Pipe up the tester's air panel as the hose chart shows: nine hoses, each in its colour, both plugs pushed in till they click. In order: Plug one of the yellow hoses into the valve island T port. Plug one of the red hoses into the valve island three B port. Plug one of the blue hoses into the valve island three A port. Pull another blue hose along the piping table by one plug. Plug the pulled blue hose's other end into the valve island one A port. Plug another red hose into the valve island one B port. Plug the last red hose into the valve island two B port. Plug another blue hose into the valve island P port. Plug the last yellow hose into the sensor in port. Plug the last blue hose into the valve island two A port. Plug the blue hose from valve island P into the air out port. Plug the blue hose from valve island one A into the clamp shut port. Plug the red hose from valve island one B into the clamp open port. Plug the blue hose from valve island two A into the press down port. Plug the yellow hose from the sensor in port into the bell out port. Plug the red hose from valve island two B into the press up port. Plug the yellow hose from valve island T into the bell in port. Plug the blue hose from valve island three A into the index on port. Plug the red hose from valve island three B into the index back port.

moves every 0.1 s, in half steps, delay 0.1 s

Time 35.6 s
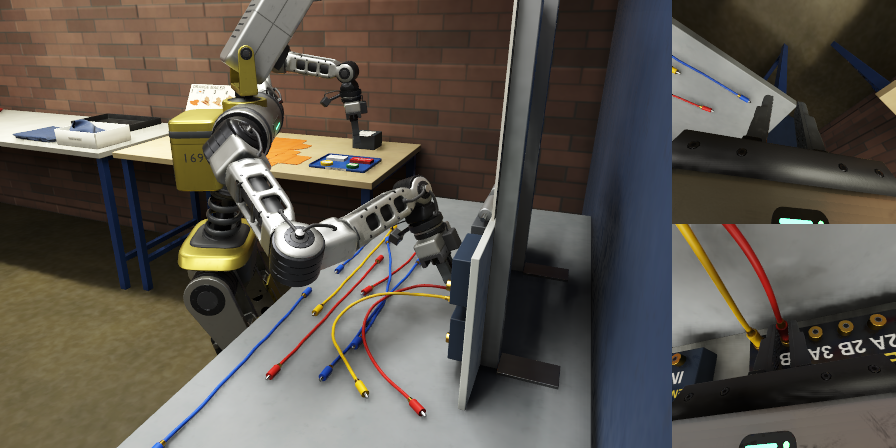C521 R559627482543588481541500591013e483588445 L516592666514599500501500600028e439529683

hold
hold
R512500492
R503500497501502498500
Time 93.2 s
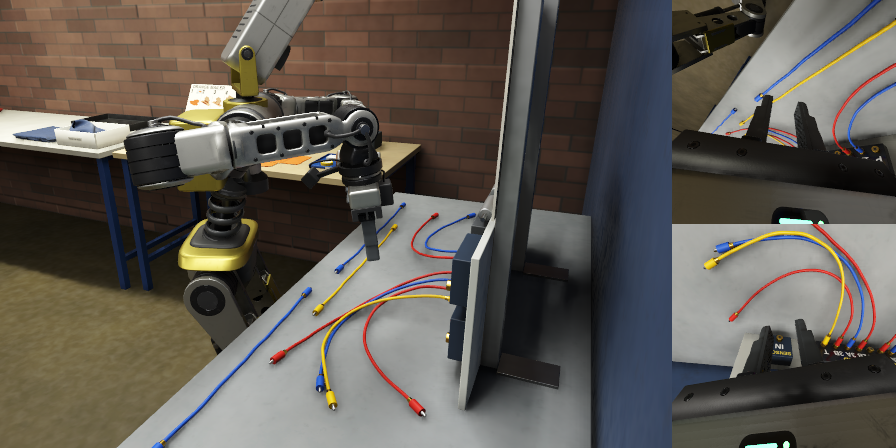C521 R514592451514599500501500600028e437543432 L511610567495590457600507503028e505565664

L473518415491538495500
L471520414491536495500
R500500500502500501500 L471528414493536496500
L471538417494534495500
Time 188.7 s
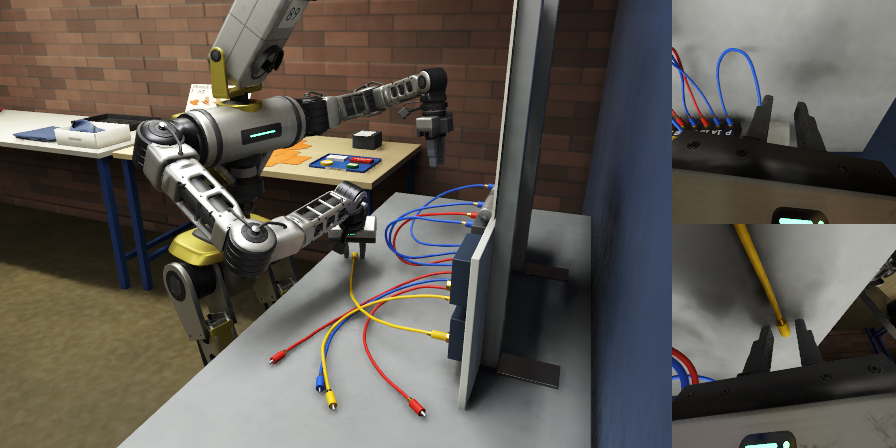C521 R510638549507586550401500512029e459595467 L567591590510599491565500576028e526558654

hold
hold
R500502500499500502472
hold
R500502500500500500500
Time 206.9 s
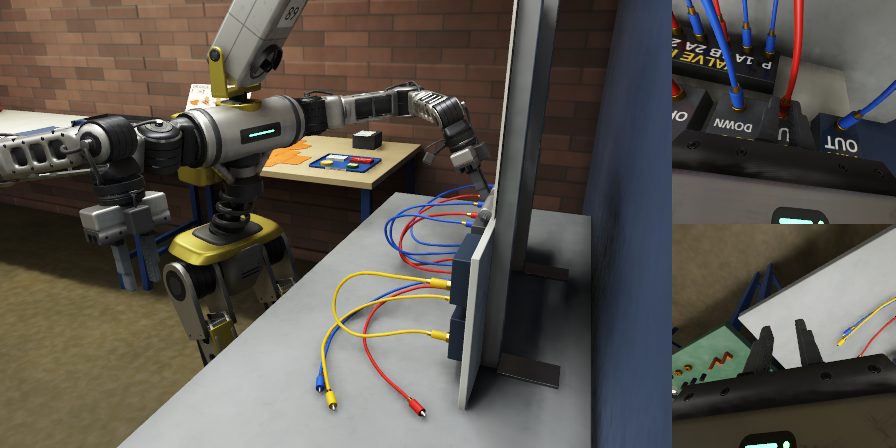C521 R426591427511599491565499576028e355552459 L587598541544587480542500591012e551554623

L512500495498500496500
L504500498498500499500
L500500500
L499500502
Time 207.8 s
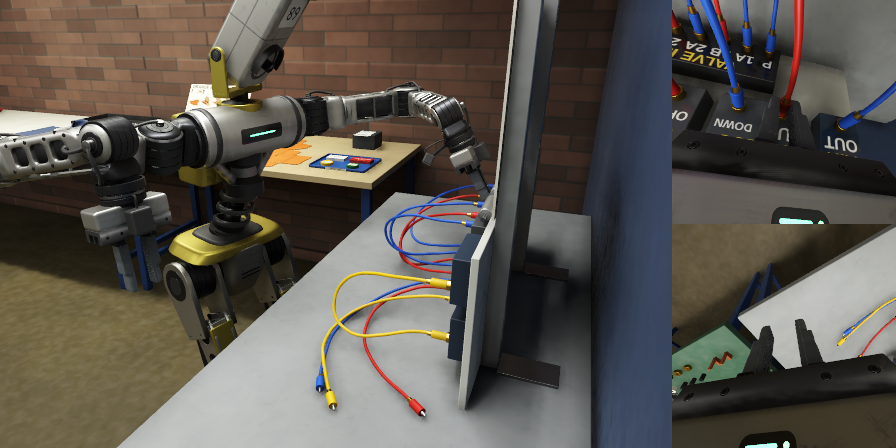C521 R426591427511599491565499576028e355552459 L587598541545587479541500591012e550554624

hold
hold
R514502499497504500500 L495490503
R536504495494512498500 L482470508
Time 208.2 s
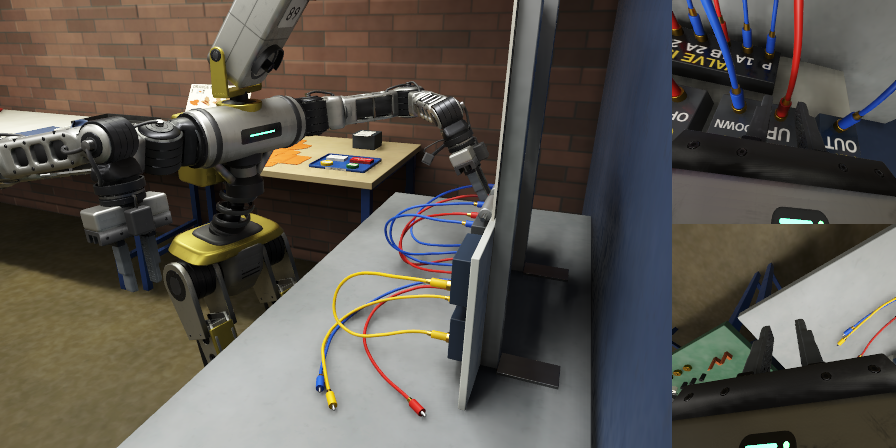C521 R426591427511599491565499576028e355552459 L587598541545587480541500591028e550554624

R563506491490520494500 L464452517500502503500
R581508488485526493500 L444446525503506508500
R593510488485530493500 L433454540508510512500
R598512487484532491500 L435470560511514518500
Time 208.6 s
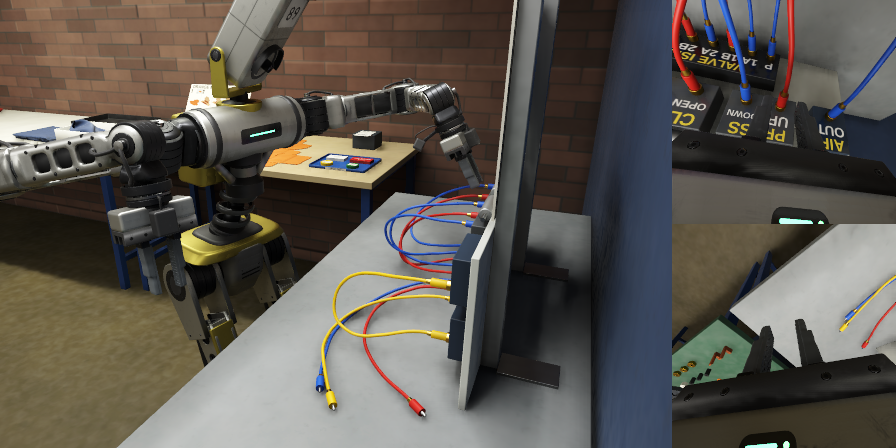C521 R441593425512597481577503564028e368558448 L578588546541589480544500590028e548552629

R598510487484532491500 L450488579513516519500
R594510489485532490500 L468504592513516519500
R596512487485532490500 L482514598511516518500
R596516487484530491500 L489520601511516518500
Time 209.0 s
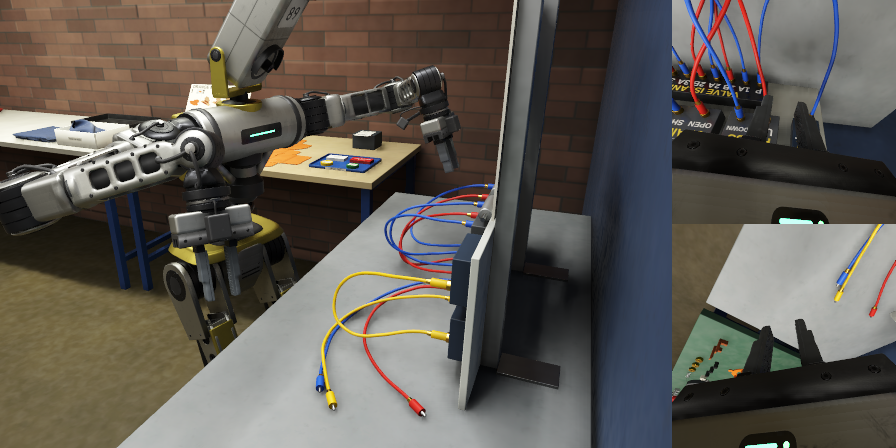C521 R459595422513594469588503547028e383564440 L569586560529594484553498585028e542553638

R591524489484528491500e599524483 L492520598510514516500
R586534490485526493500e587524491 L493518594510512516500
R579546489488522492500e576524497 L494516580508510515500
R569558491490518494500 L497512558506508511500
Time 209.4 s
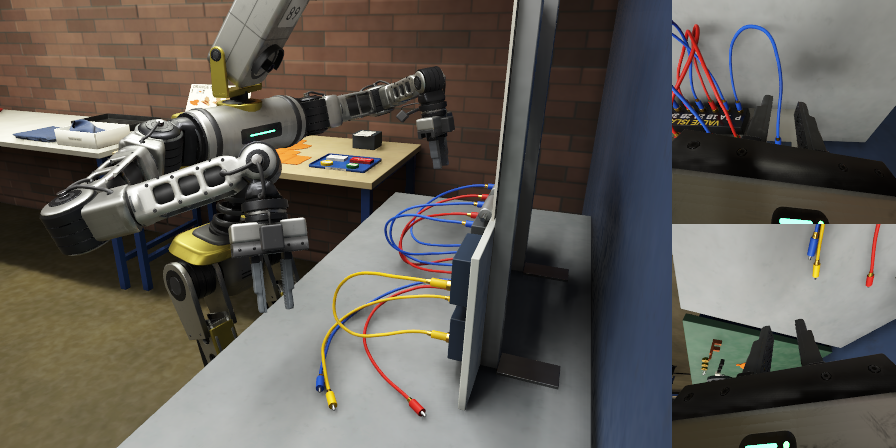C521 R478600420510590457596502526028e404570436 L567590581516598488562500579028e530557651

R553568493493512496500 L497506534505506507500
R538578496 L498502514503502503500
R530582496498502499500
R524584497
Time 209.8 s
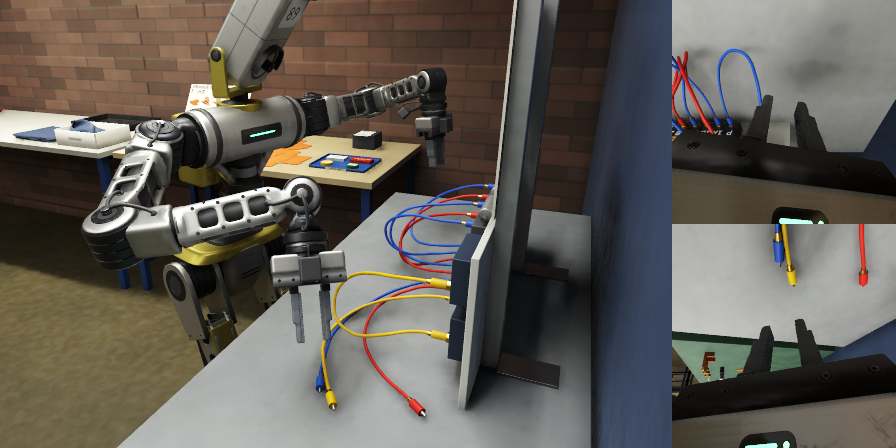C521 R491616418508587451599500517028e416578438 L566591590510599490565501576028e526559654

R520574499
R516558500
R511536499
hold
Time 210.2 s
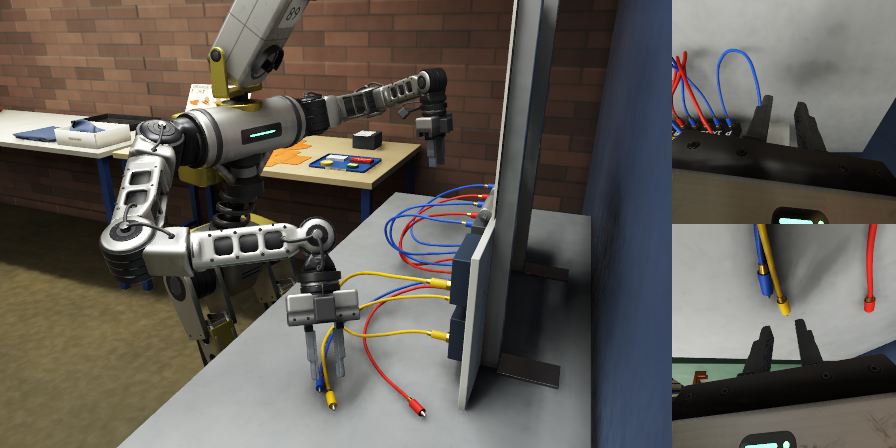C521 R495629418508587451599500516028e419583440 L566591590510599491565500576028e526559654

hold
hold
R500500500
R500502500
R500512500507498501500
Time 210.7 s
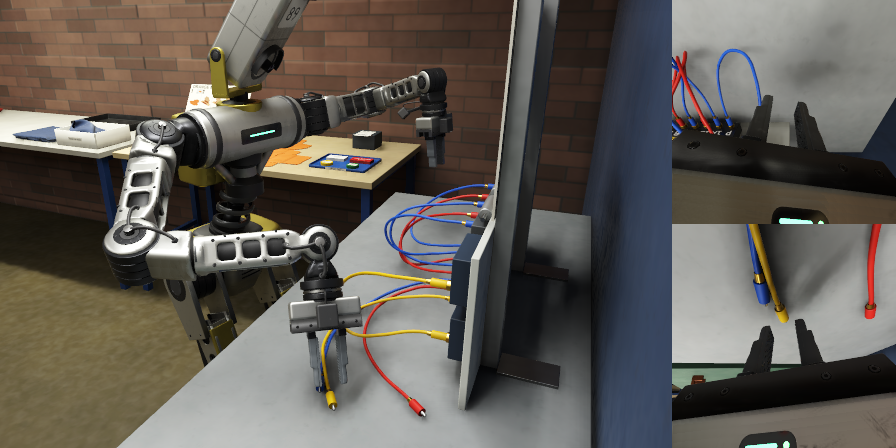C521 R496631418508587451599500517028e419584440 L566591590510599491565500576028e526559654

R500520500514496502500
R500524500514496502500
R499524502509498502500
R499520502504500501500e503500500
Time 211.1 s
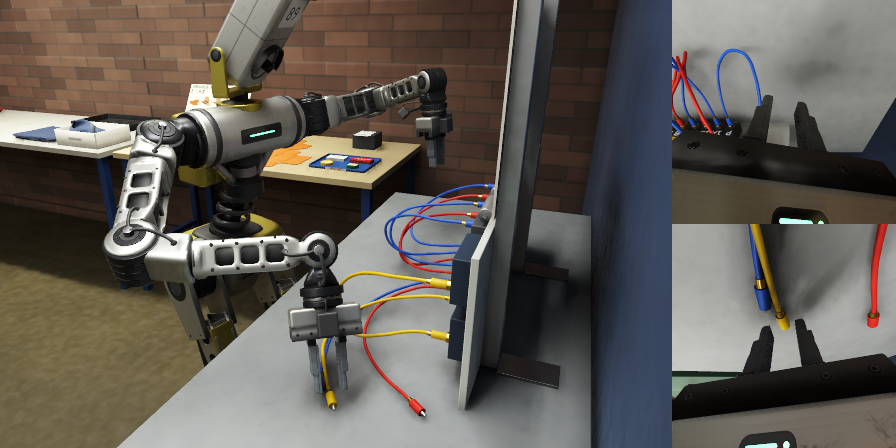C521 R496635418508590458598500519028e419585440 L566591590510599491565500576028e526559654

R500514500502500501500
hold
R500504500
R500502500500500500472
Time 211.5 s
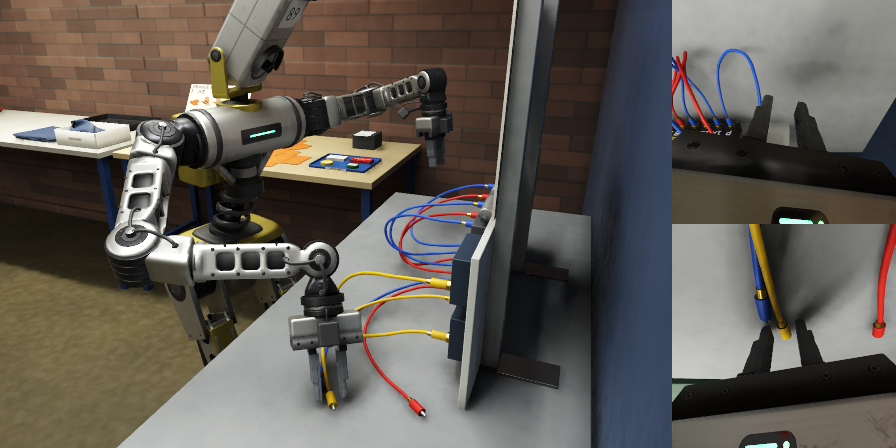C521 R496638418508591459598500519028e420585440 L566591590510599491565500576028e526559654

hold
hold
hold
R500496503
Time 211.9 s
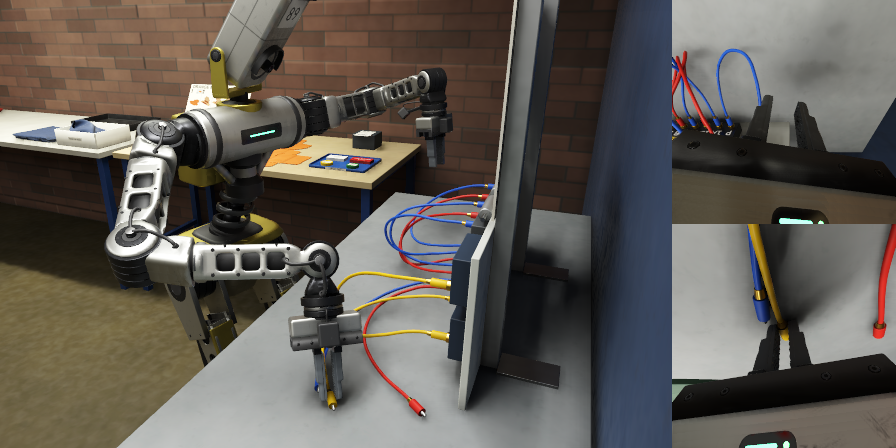C521 R496638418508591459598500519013e420585440 L566591590510599491565500576028e526559654

R501474508500498500500
R494448516503496500500
R465440531506490502500
R435444544507482504500
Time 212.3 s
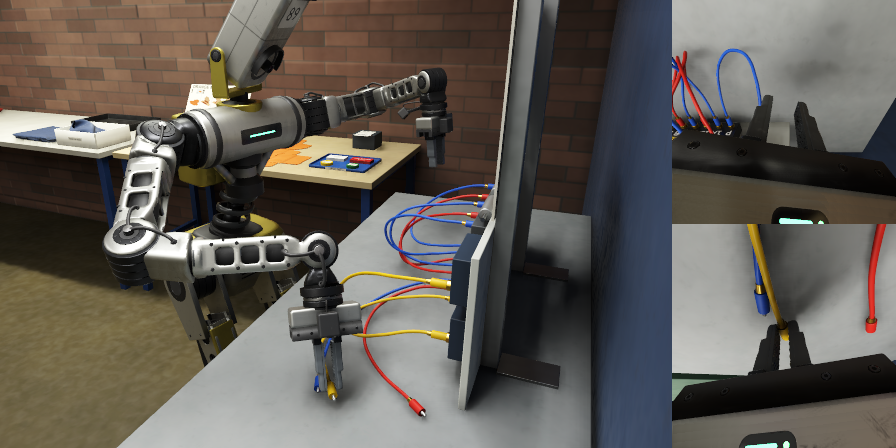C521 R495633420508591460598500520013e419583440 L566591590510599491565500576028e526559654

R420450555509476505500
R421452564512474505500
R434450573513474506500e440464496
R452446583512474508500 Le500504497
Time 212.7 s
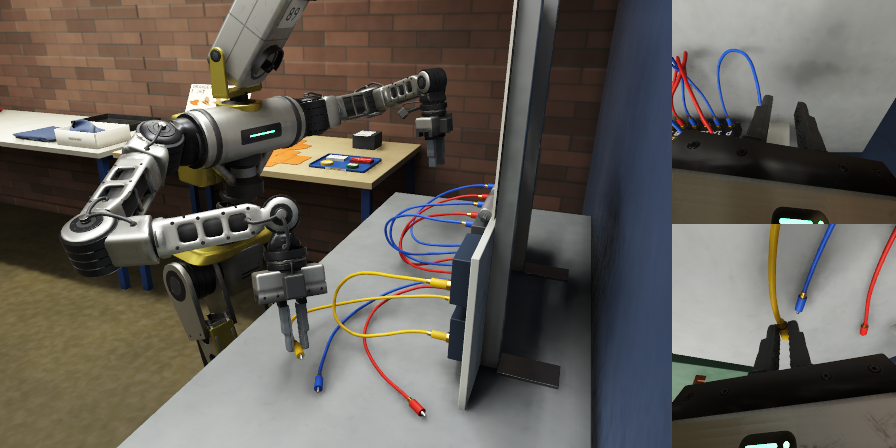C521 R479620433512594469593501538013e400576438 L566591590510599491565500576028e526559654

R475440590512474508500
R498440591512472505500
R529438586509470502500
R555440574504468498500e579472491
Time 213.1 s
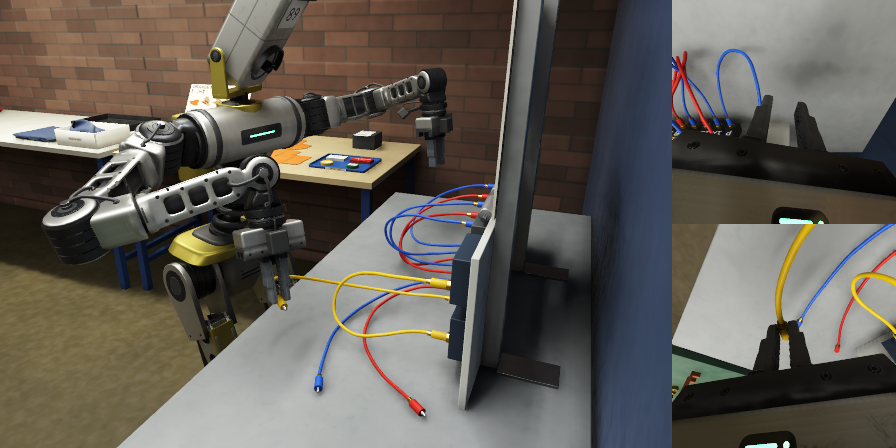C521 R475608452514597478583500555013e405572436 L566591590510599491565500576028e526559654

R582448549497468495500e586468495
R598456524494468489500e584478504
R608466506491468487500e577488509
R613470497487468484500e567492511
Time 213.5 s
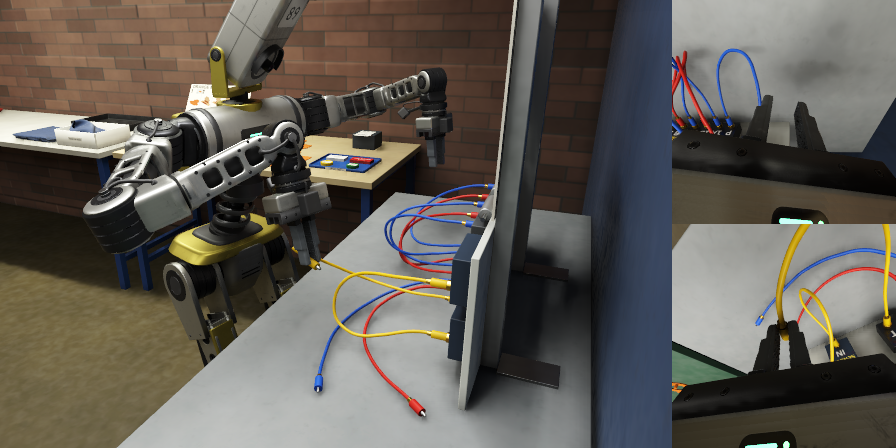C521 R493597460523595480568498573013e423567437 L566591590510599491565500576028e526559654

R614470493489470482500e562490514
R613472492489472482500e559488517 Le500504500
R609480491487474484500
R601492487489478485500
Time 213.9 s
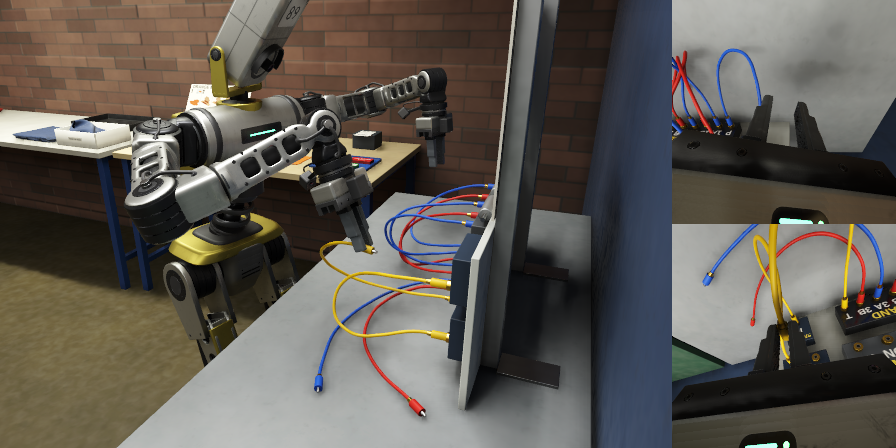C521 R517591459538590479550499586013e437565440 L566591590510599491565500576028e526560654

R585512484494484489500
R567530481497492495500e534522519
R548538481
R534534485
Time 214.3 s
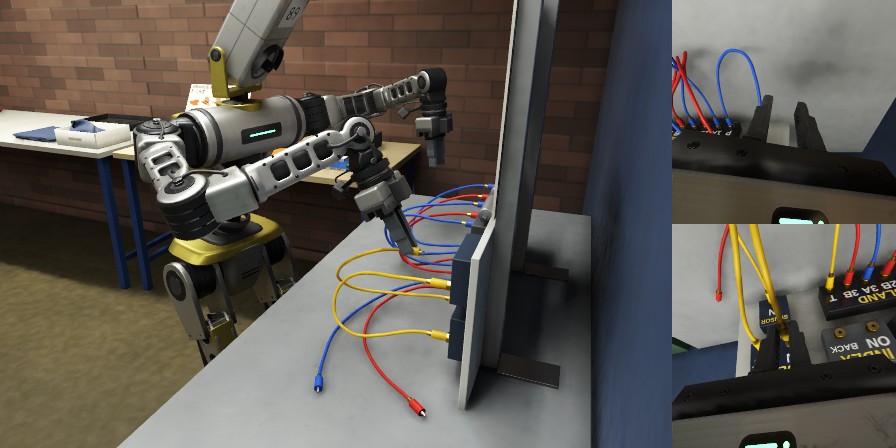C521 R534594456545587480542500591013e445568444 L566591590510599491565500576028e526560654

R516522490
R504508495
hold
R500500500
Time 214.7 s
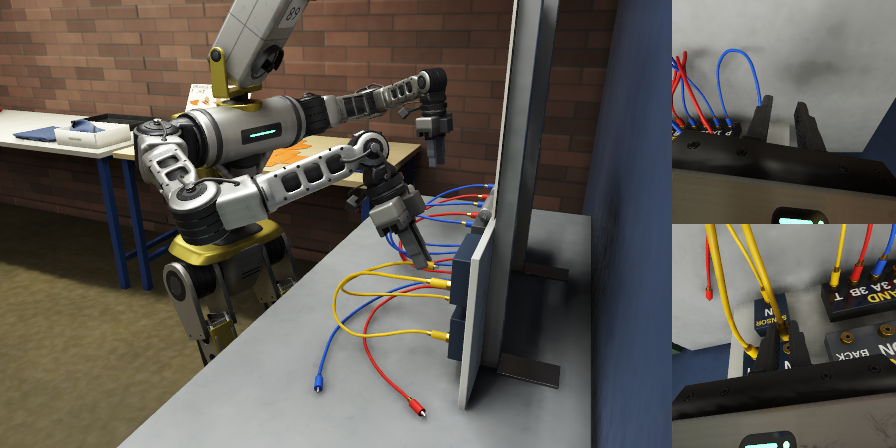C521 R537598454545587479542500591013e446569445 L566591590510599491565500576028e526560654

R501500498
R508500494502498501500
R515500489503498505500
R519498487503500505500
R518498489502500504500
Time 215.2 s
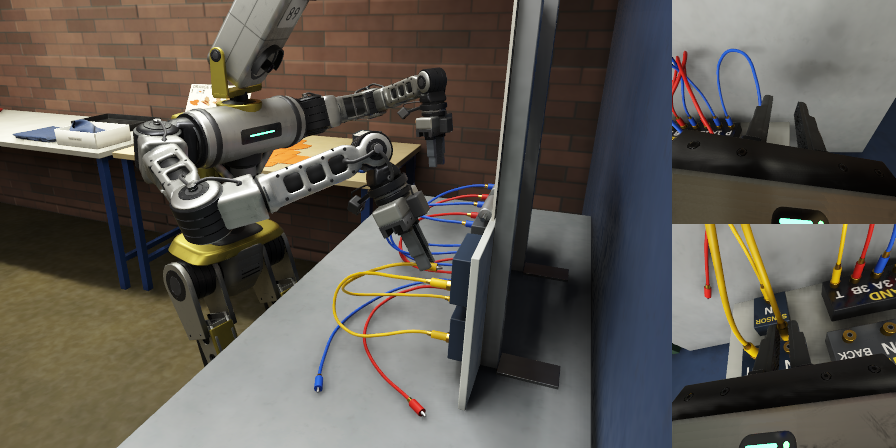C521 R538598453544588481541500591013e447569446 L566591590510599491565500576028e526560654

R516498490
R515500492
R517500493
R517500493
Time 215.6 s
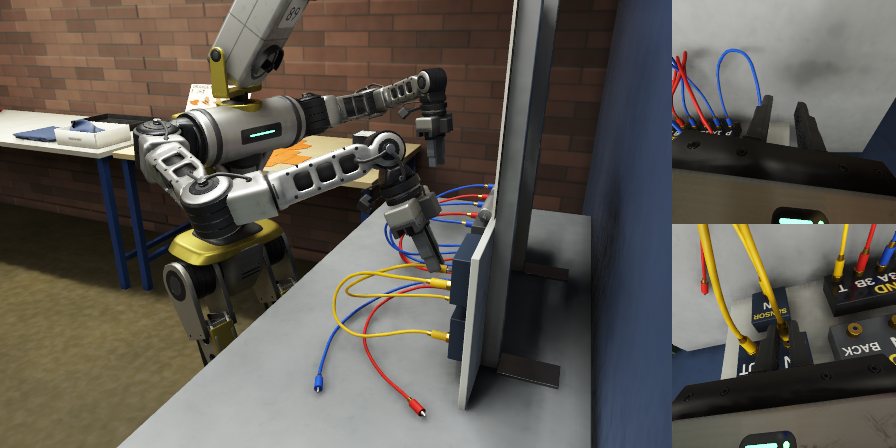C521 R542598451542589481541500591013e450567448 L566591590510599491565500576028e526560654

R518500492498500499500
R522500490498500496500
R526500488497500495500
R529500488497500492500
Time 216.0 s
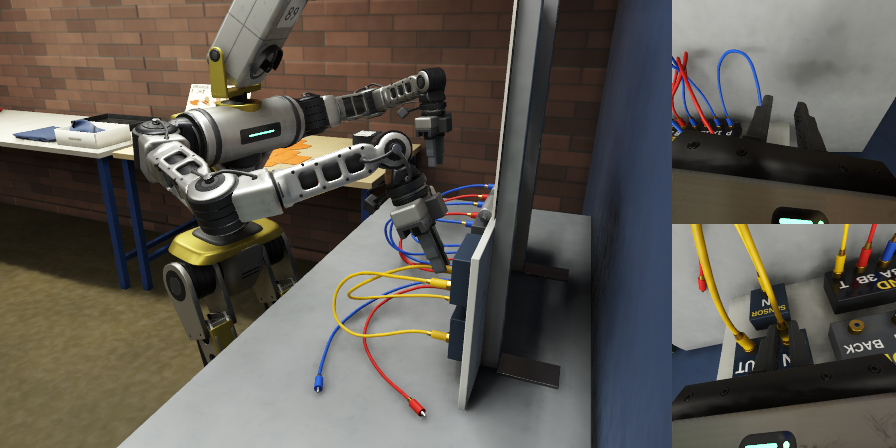C521 R544598450541589481541500591013e453567450 L566591590510599491565500576028e526560654

R522500490
hold
R514500493500500494500
R504500498500500497500
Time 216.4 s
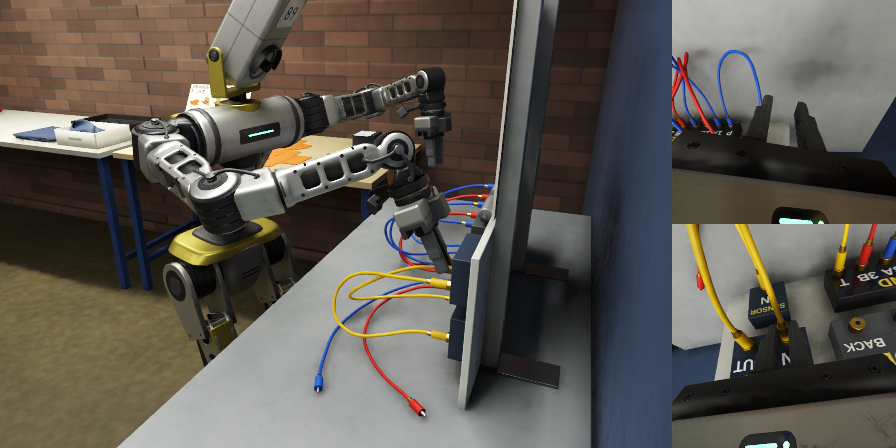C521 R545598450541589481541500591012e454567450 L566591590511599491565500576028e526560654

R500500500
R499500502
hold
hold
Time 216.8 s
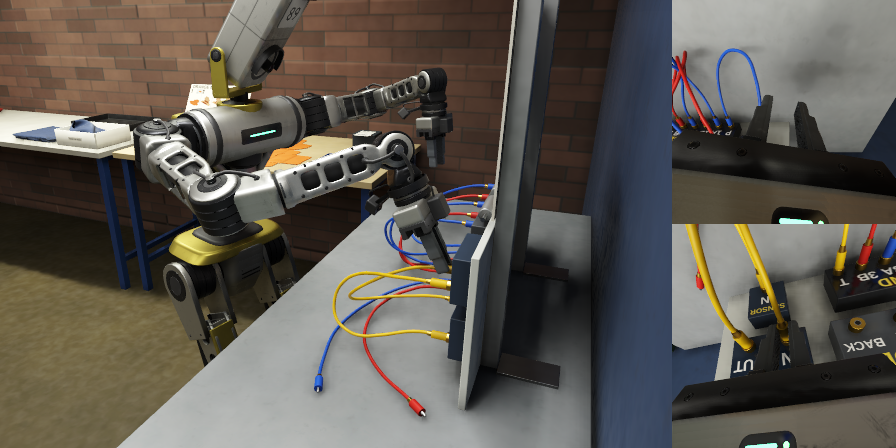C521 R545598450542589481541500591012e453567449 L566591590510599491565500576028e526560654

hold
hold
R499500502500500500516
hold
hold
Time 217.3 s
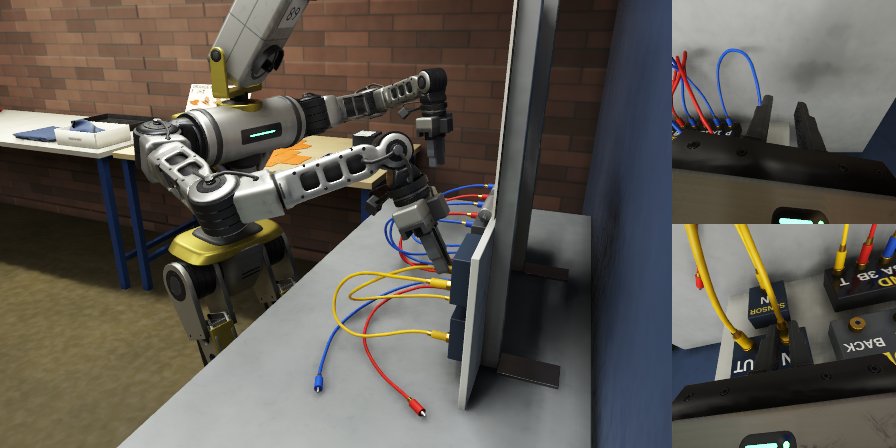C521 R545598450542589481541500591026e453567449 L566591590510599491565500576028e526560654

hold
R493488502
R481466507500502500500
R467450514500510500500
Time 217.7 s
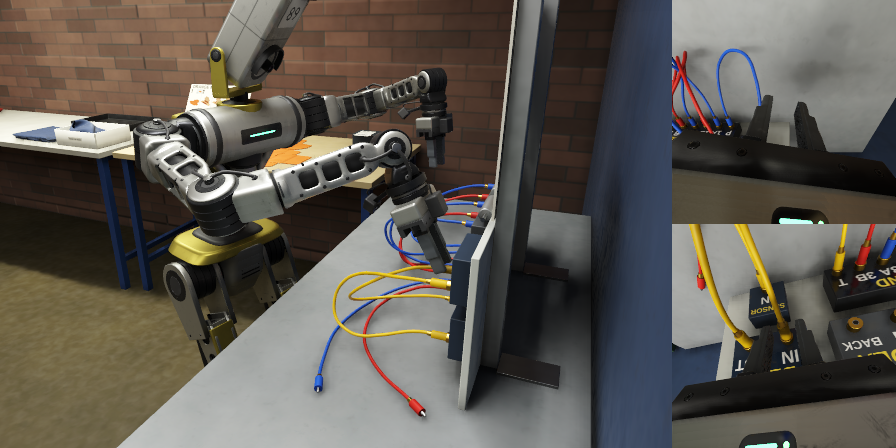C521 R543595451542589481541500591028e452566448 L566591590510599491565500576028e526560654

R453450518500524500500
R449460516500534500500e482478487
R449472514498536499500
R451484505497536500500
